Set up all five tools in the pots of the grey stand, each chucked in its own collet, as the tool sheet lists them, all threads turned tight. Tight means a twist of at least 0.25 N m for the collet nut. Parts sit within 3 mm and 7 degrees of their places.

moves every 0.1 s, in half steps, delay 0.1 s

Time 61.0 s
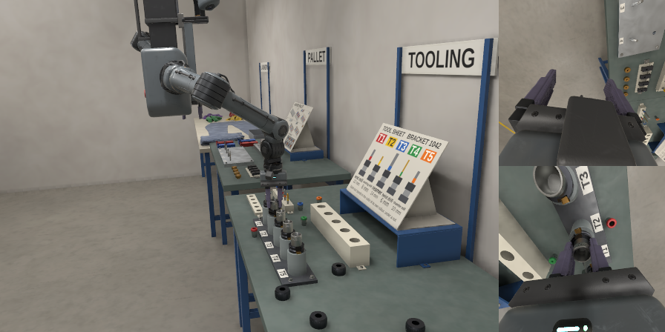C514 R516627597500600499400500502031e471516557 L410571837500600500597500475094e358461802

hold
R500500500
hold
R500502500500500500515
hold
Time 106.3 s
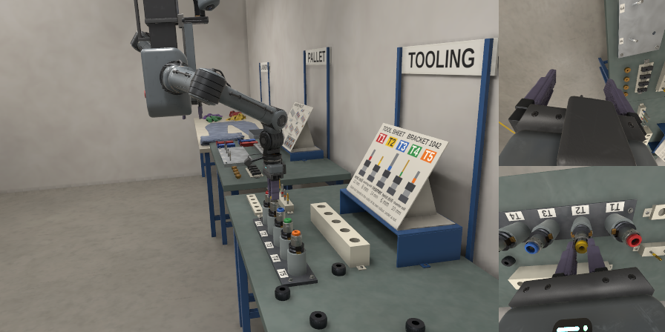C514 R516618597500600500474500597024e468512555 L410571838500600500597500475094e358461802

R500512500
R499510498e507494502
Re504496502
hold
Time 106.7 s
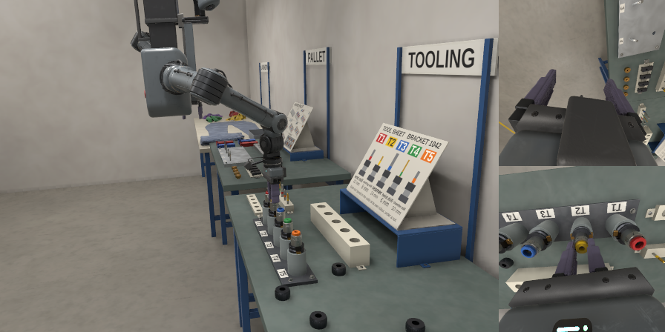C514 R516621597500600500474500597024e469512555 L410571837500600500597500475094e358461802

hold
hold
R500504500500500500515
hold
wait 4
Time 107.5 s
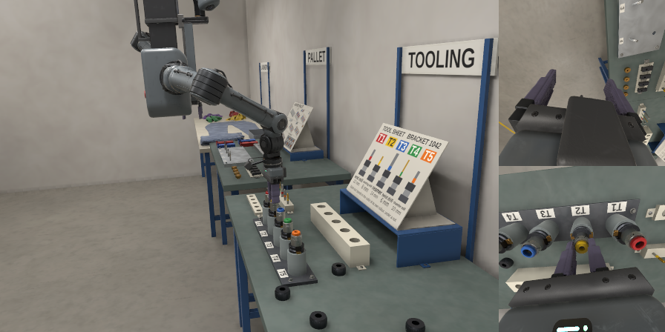C514 R516621597500600500474500597033e469512555 L410571837500600500597500475094e358461802

hold
R500498500
hold
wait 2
R500484500500496500500
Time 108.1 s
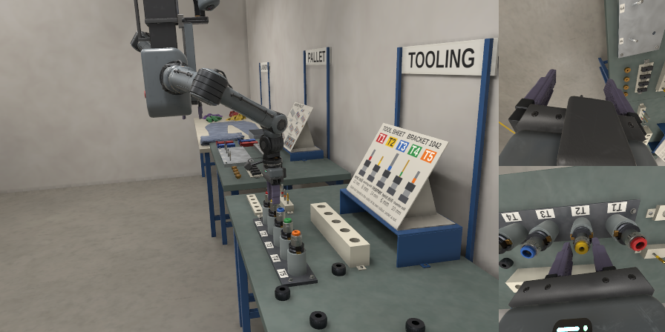C514 R516621597500600500474500597039e469512555 L410571838500600500597500475094e358461802

R500470503500490500488
R501470519500484500500
R505476541500482500500
R509484570500482500500
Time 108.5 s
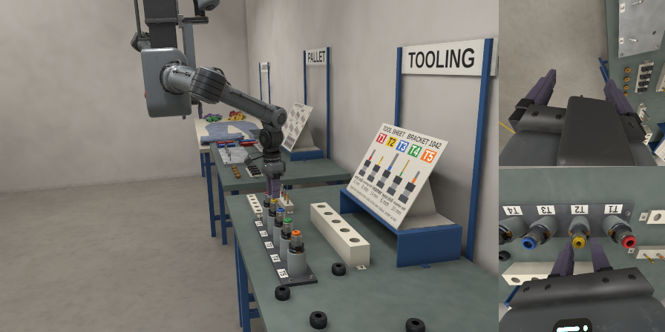C514 R516615600501600500465500594027e469511555 L410571837500600500597500475094e358461802

R510492589498482501500
R511498601501482502500e578500552
R513502602500484500500
R511504601500484500500
